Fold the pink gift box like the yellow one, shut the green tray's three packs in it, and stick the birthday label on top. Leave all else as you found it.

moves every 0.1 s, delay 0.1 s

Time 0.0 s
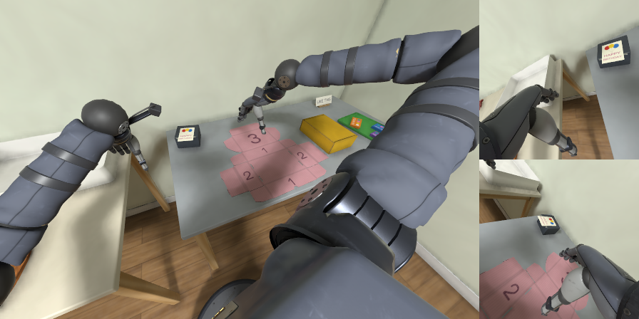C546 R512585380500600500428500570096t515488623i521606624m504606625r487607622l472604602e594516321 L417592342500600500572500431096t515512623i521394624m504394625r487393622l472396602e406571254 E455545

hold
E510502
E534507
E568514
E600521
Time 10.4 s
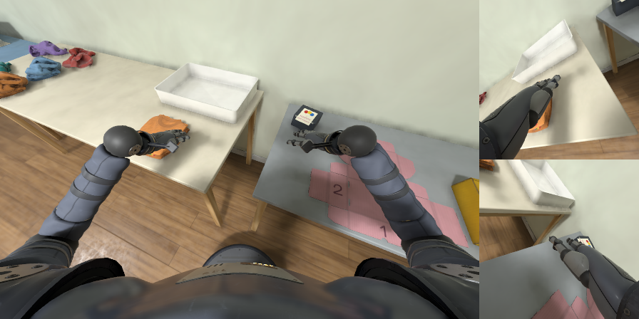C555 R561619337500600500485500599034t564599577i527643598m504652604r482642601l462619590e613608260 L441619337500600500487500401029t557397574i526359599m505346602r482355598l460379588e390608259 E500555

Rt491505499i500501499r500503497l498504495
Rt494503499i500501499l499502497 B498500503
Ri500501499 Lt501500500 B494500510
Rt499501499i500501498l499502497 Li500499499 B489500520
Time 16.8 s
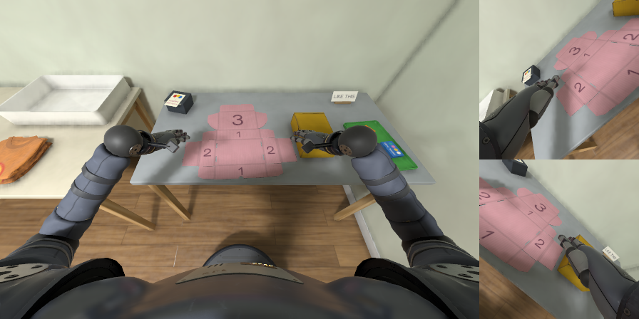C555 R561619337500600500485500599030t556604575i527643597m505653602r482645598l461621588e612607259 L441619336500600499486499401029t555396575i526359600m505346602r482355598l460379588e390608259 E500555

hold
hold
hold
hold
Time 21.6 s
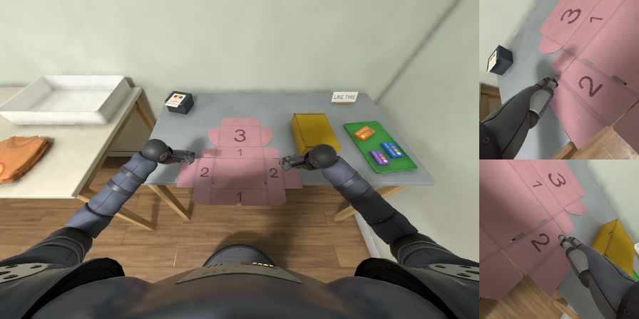C555 R558648329514597481474523594029t556604575i526644597m505651605r482645598l461621588e610612257 L437651343489598483478481405029t555396575i527356596m505349605r482355598l461378587e394611261 E500555

R477502467507484504500 L491503529511510492500
R476506468506484504500 L492506529512510492500
R476508469506484505500 L493508530512510492500m500500499
R477509469507484505500 L493509529512510492500
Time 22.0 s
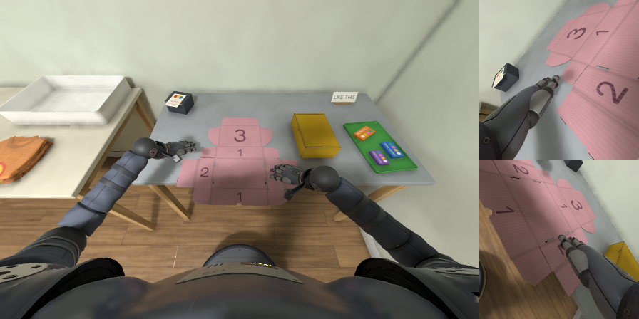C555 R547650316511599494451511586030t556604575i526644597m504653602r482645598l461621588e614610246 L434654356500600500462500408030t555396575i527356597m505347602r482355598l460378587e393609261 E500555

R477510469507484504500 L494509529512510492500
R477511469507484504500 L494510529512510492500
R477512470507484505500 L494511529512511492500
R477513470507484505500 L495511529512510493500l500499498
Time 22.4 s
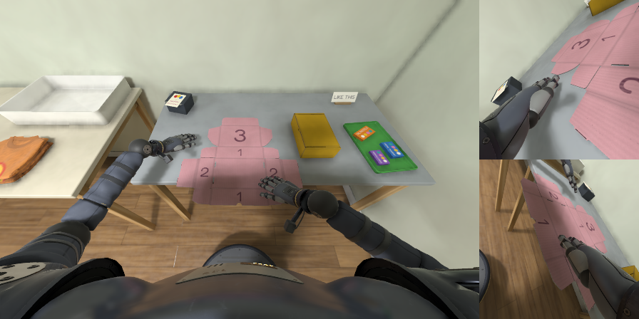C555 R537655303505600507431499572030t556604575i526644597m504653602r482645598l461621588e617608236 L432658370513598516449520416030t555396575i527356597m505347601r482355598l460378586e395609266 E500555

R478513471506485504500 L494511529512510493500
R482511476505487503500 L495512530512510493500l499498497
R486508482504490503500 L495512529512510493500l499498497
R492504491 L496511524510509494500
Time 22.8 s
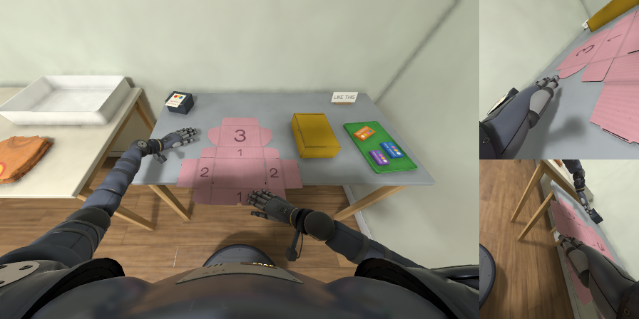C555 R529659293498599515419489557030t556604575i526644597m504653602r482645598l461621588e618607230 L430662383527592529441540429030t555396575i527356597m505347601r482355598l460379587e406611277 E500555

L498508517507507496500
R500500500500500500500 L499505509504503498500
hold
hold
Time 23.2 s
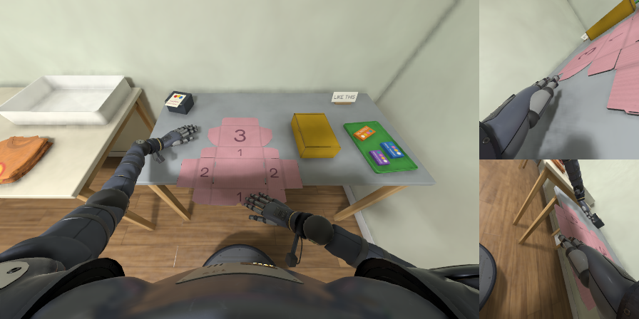C555 R528659292497599516418489556030t556604575i526644597m504653602r482645598l461621588e618607230 L429665388533588534439547436030t555396575i527356597m505347601r482355598l460379587e412608286 E500555

hold
hold
hold
R500504500 L501501500
R500509500 L501502500
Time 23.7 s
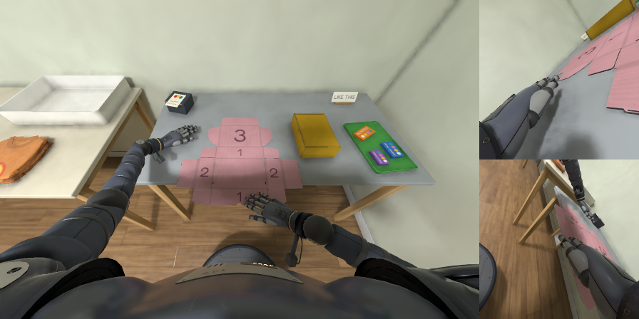C555 R528660292497599516418489556030t556604575i526644597m504653602r482645598l461621588e618607230 L429665388532588534439547436030t555396575i527356597m505347601r482355598l460379587e412608286 E500555

R500514500 L501503500500499500500
R499517501 L501503500
R499518501 L502503500500499500500
R500518500m501499502 L502503501500498500500
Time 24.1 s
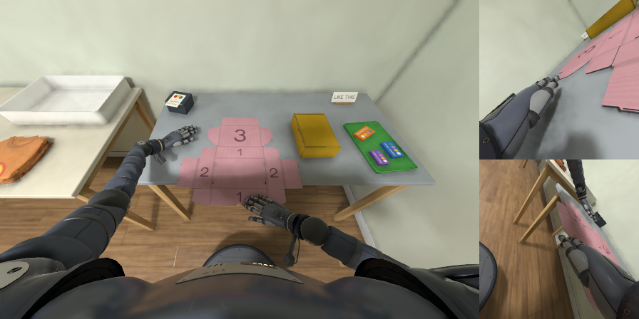C555 R528667293497599516418488556031t556604575i526644597m504654600r482645598l461621588e616609229 L430666388532588534440547435030t555396575i527356597m505347601r482355598l460379587e413608286 E500555

R500516500500501500500m501499502 L502504501
R499512500 L501504500500499500500
R500507500 L501503500500499500500
L503503500500499500500
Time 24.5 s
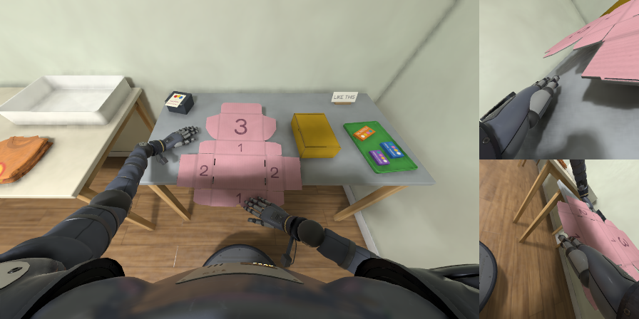C555 R528672293497599516419488557031t556604575i526644597m504654601r482645597l461621588e614610228 L430668388531588535441547434030t555396575i527356597m505347601r482355598l460379587e413609286 E500555

L511502501500500500500
L519501501500502500500
L529500502500504500500
L537500502500506500500
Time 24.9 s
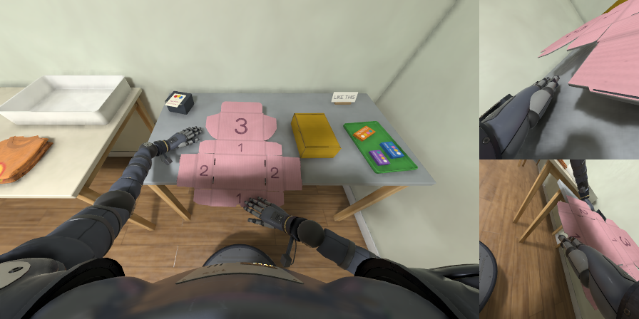C555 R528672293497599516419488557031t556604575i526644597m504654601r482645597l461621588e614610228 L438668389532588534440547435030t555396575i527356597m505347601r482355598l460378587e416610286 E500555

Rm500498502 L542499503500506500500
L541499503500506500500
L541500502500506500500
Rm500498502 L540500502500505500500
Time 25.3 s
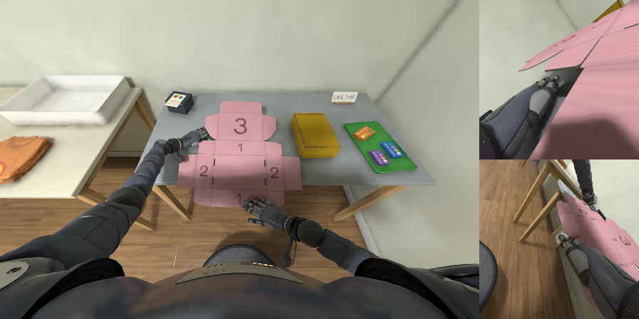C555 R528672292497599516419488557030t556604575i526644597m504654601r482645597l461621588e614610228 L456668390535588531434547441030t555396575i527356597m505347601r482355598l460378587e424610289 E500555

L533500502500504500500
R500499501m500497503 L524500502500503500500
R498490501498503499500 L513500501500502500500
R496479501495506498500
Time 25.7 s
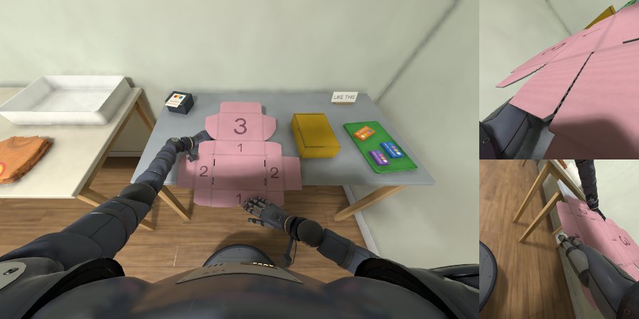C555 R528670293497599515419489558030t556604575i526644597m505652603r482645597l461621588e614610228 L467668390536588529431547444030t555396575i527356597m505347601r482355598l460378587e429610292 E500555

R493467503493509497500m500498502
R490460508492512497500m499501500
R487459516492513496500m500502498
R484464523491513496500
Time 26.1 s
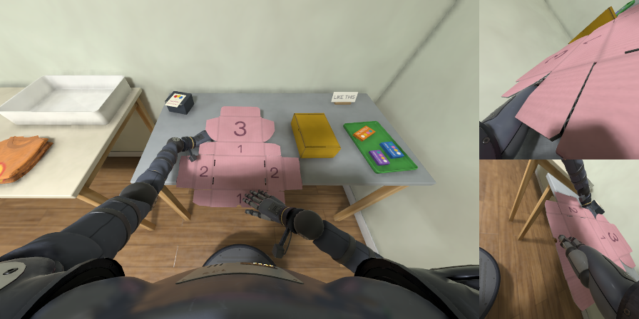C555 R524655296503600504430499571030t556604575i526644597m504652603r482645598l461621588e606618233 L467668390537588529431547444030t555396575i527356597m505347601r482355598l460378587e429610292 E500555

R482472531491513496500
R481481537491513496500m500501499 Ll500498497
R480490540491513496500
R480498541491512497500
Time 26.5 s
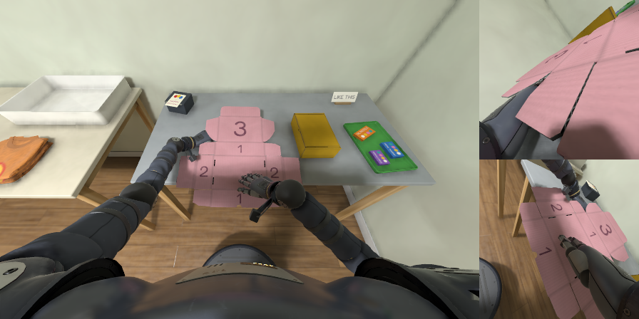C555 R516646310508599490445513582030t556604575i526644597m505654602r482645598l461621588e585627252 L467668390536588529431547444030t555396575i527356597m505347601r482355598l460378587e429610292 E500555

R481509539492512497500
R484519534493512496500
R491523520496508498500
R498522507
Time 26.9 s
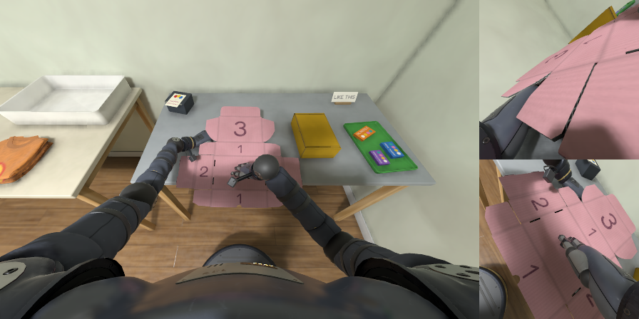C555 R509652323510597478459524588030t556604575i526644597m505653602r482645598l461621588e571628263 L467668390536588529431547444030t555396575i527356597m505347601r482355598l461378587e430610292 E500555

R502524500 Lt499499500
R502525499499500499500 L501498500
R501519499m499497503 Lt500499500
Rm499496505 Lt501500500
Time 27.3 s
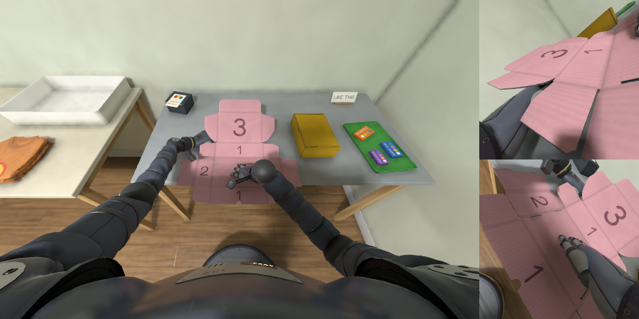C555 R509657325508598483459519590033t556604575i526644596m504658595r482646596l461621588e572629261 L467668391537588529432547444029t555396575i527356597m505347601r482355598l461378587e429610293 E500555

R502512499m500493508r500499501 Lt499500500
Ri501499501m500493509 Lt495498500
Rm500492510 L500500501t496498500
Ri501499501m500492511r500498502 L500494504t496498500
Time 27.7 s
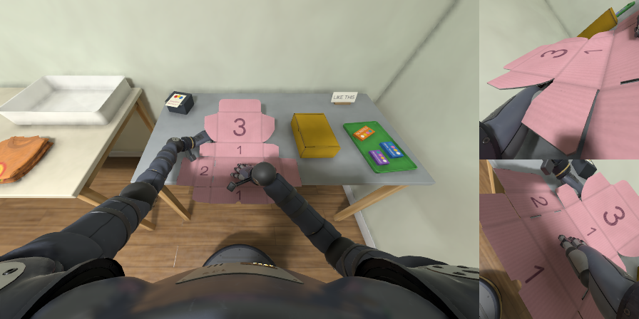C555 R509658325507599485459517590032t556604575i527644596m504658596r482646596l461621588e573629260 L467668391537588529432547444028t553395574i527356597m505347601r482355598l461378587e429610293 E500555

Rm500491511 L499486506501502501500t499500500
Rm500490512 L500479503501506500500t501500500
Rm500491511r501498502 L502476496500511500500t502501500
Rm500490512 L503475491499515500500e488489507
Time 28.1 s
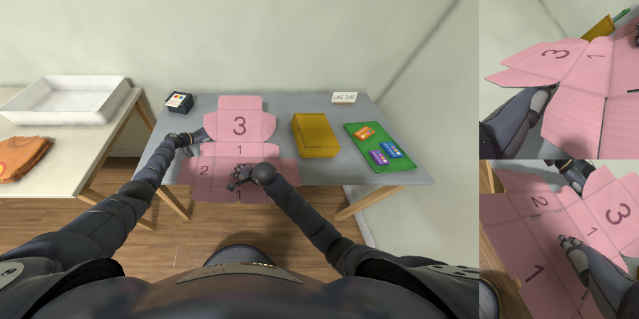C555 R509658325507599485459517590033t556604575i527644596m504658596r482645597l461621588e573629260 L467660390540588526427548451029t553395575i527356597m505347601r482355598l461378587e427608294 E500555

Ri500499502m500489512r501498502 L503477488500518501500
Rm500489513r501498503l499502497 L503481484500518501500t503501500
Rm500488514r500498503 L503484480499516500500
Rm500487515 L502488475499510500500t503501499
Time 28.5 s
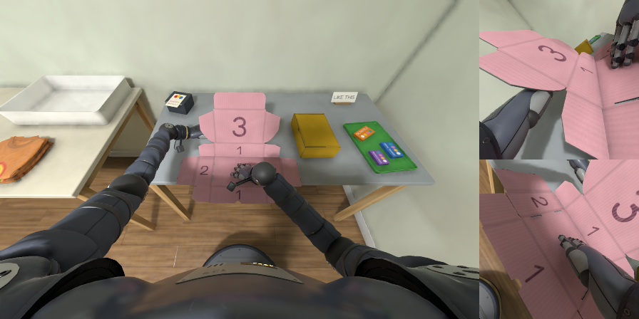C555 R509658325507599485459517590032t556604575i527644597m504658597r483645598l460621588e573629260 L469651383544588516417547471029t554396575i527356597m505347601r482355598l461378587e423604296 E500555

Ri500498502m500484516 L500492471t503501499
Ri500497502m500484516 L499497468
Ri500498502m500484516 L499501468
Ri500500499m500484516 L500506469t502500499
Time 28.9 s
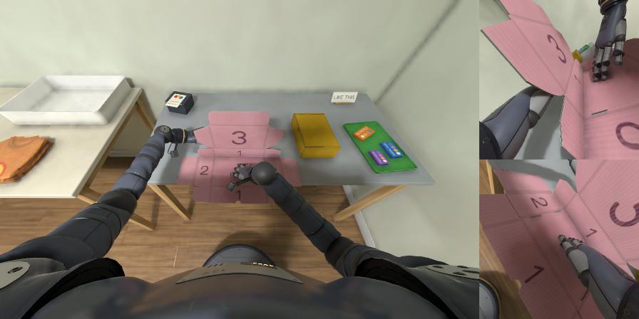C555 R509657326507599485459516590031t556604575i527642598m504656598r482644599l460621588e573629260 L469649370544589514416546473030t555396574i527356597m505347601r482355598l461378586e414612283 E500555

Rr501500500 L500510470e484511472
Ri500501499m500484516 L500513473
Ri500501499m500483517 L500516476
L500518480t503501500
